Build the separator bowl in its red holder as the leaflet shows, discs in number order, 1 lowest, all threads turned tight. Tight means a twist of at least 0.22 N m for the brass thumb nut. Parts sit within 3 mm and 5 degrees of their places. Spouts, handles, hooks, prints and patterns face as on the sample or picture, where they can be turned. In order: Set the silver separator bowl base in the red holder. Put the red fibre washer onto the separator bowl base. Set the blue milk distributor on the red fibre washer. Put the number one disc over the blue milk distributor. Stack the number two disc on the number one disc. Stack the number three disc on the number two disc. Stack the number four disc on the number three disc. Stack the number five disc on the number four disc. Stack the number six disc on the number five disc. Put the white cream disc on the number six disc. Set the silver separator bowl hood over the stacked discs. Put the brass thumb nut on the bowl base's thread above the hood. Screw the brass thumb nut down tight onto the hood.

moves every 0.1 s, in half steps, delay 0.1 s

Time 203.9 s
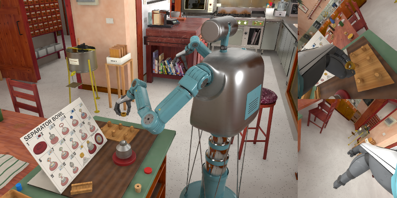C525 R556640681500600500427500569096t515488623i521606624m504606625e634636676 L459677570500600500599500485029t515476625i521431626m504432625e503651502

B500500571
B500500567
B500500560
B500500552
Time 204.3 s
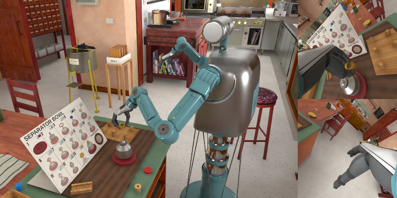C525 R531640667500600500414500551096t515488623i521606624m504606625e607636679 L460677538500600500600500507029t515476625i521431626m504432625e518651480

B500500542
B500500531
B500500518
hold
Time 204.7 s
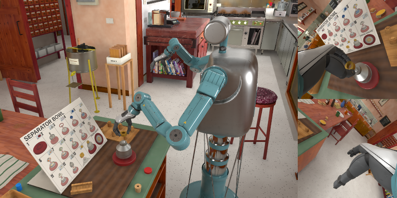C525 R518640658500600500409500541096t515488623i521606624m504606625e590636678 L464677520500600500598500519029t515476625i521431626m504432625e529651469

hold
hold
hold
hold
L496512503500506500500t500489497i500507498
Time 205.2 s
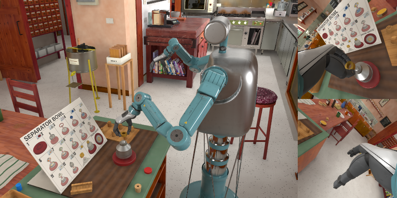C525 R518640657500600500409500540096t515488623i521606624m504606625e589636678 L464677520500600500598500519029t515476625i521431626m504432625e530651468

L492526507500510500500
L492532507500512500500
L494528504500510500500
L497518501500506500500
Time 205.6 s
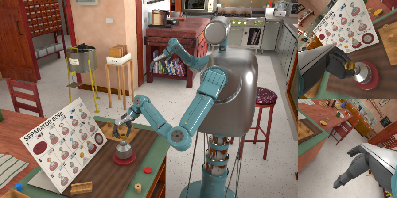C525 R518640657500600500408500540096t515488623i521606624m504606625e589636678 L463681521500600500599500513029t515476624i521431625m504432625e531652468

hold
Lt501490498i500505499m500503499
Lt501492498i500504499
hold
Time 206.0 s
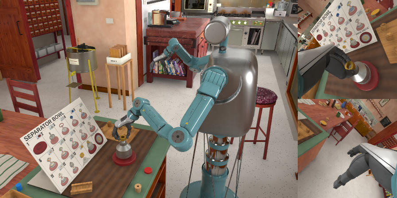C525 R518640657500600500408500540096t515488623i521606624m504606625e589636678 L462684521500600500599500510029t515476624i521431625m504432625e532652468

hold
hold
L500500500
L502504496
L501506494
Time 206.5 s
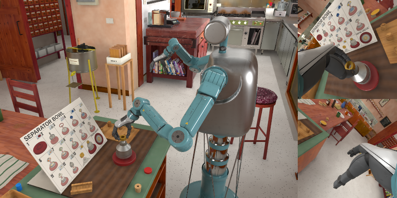C525 R518640657500600500408500540096t515488623i521606624m504606625e589636678 L462684521500600500599500510029t515476624i522431625m504432625e532652468

L501508494
L502510496
L501510498
L500510500
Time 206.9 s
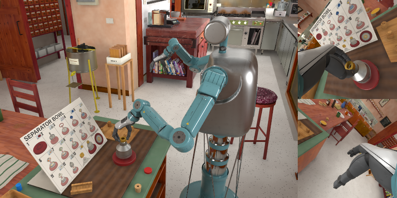C525 R518640657500600500408500540096t515488623i521606624m504606625e589636678 L463686520500600500599500510029t515476624i522431625m504432625e533653467

L500510500
hold
L500500500
Lt501491498i499505499
hold
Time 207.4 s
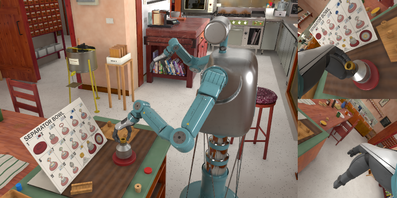C525 R518640657500600500408500540096t515488623i521606624m504606625e589636678 L463687520500600500599500511029t515476624i522431625m504432625e533653467

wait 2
L500500500
L500500500500504500500t501489498i500506499m500504499
L500500500500516500500t501486497i500509498m500505498
L502500501500534500500
L502500501500566500500t501486497
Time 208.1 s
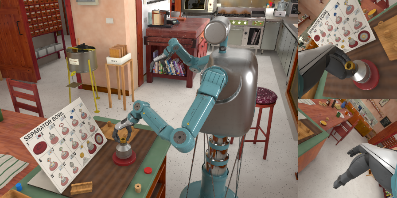C525 R518640657500600500408500540096t515488623i521606624m504606625e589636678 L463687520500600500600500498029t516475624i521431625m503432625e534651464

L502502501501596498500t501486497
L502502501501606498500t501485497i500510498
L502502501501602498500t501483495i499511497m501506498e474424467
L501502498500596500500e466438487
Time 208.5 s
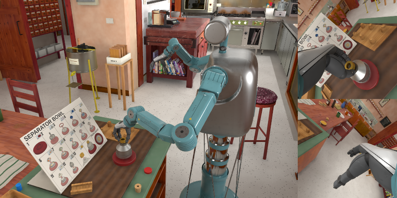C525 R518640657500600500408500540096t515488623i521606624m504606625e589636678 L463687520500600499579499439029t515476624i521432625m503432625e533640455

L499500497500590500500
L499500497501592498500t502483496
L500500500501602498500
L500500500502610501500
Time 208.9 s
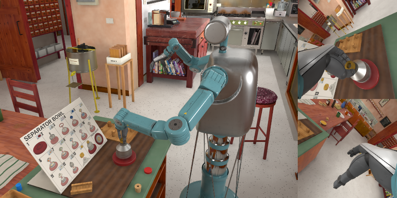C525 R518640657500600500408500540096t515488623i521606624m504606625e589636678 L463687519500600499512499401028t517475624i521431625m504432625e523635460

L500500500500614500500
L502500501498614499500t499484495i500512497
L500500500498614499500
L500500500498596499500
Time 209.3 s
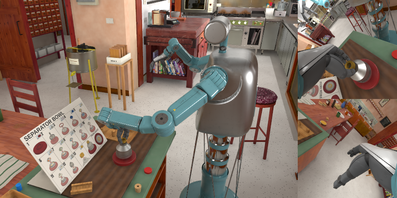C525 R518640657500600500408500540096t515488623i521606624m504606625e589636678 L463687519499600501443500418028t517475624i521431625m504432625e513636474

L502498501498554499500
hold
hold
hold
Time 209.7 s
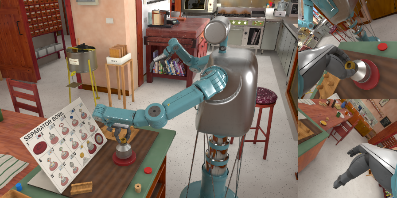C525 R518640657500600500408500540096t515488623i521606624m504606625e589636678 L463687519500600501419500441028t516475624i521431625m504432625e506633486

hold
L501500503t499486497i500510498m500505499
L503500504500498500500t500494499i500504499m500502499
L503500504500494500500t500501500i500499500m500499500
L504500502500482500500i500498500m500498500
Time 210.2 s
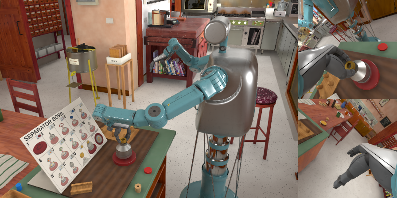C525 R518640657500600500408500540096t515488623i521606624m504606625e589636678 L463687519500600500420500440029t516477624i522431625m504432625e506633486

L502500501500448500500t500501500i500497500m500497500
L502500501500414500500i500497500m500497500e545518420
L500500500500396500500t501501500i500496500m500496500
L500500500500392500500
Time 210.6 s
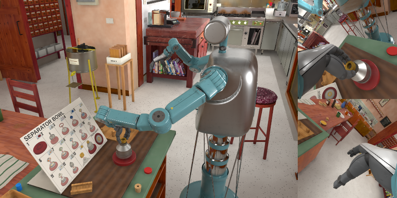C525 R518640658500600500408500540096t515488623i521606624m504606625e589636678 L463687520500600499446499416035t515479624i522429625m504430625e512636476

L499500502502392501500t501501499
L497500501502394501500t500501500m500499500
L499500502502398501500t499501500m500499500e550488440
L501498503502402501500e547516468
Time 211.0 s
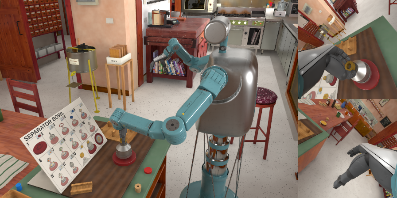C525 R518640657500600500408500540096t515488623i521606624m504606625e589636678 L463687520500600498522498402038t516480624i522426625m504427625e525635459

L500498504502400501500e551560501
L497500501502394501500e544578524
L497502496502392501500
L495500497500392500500
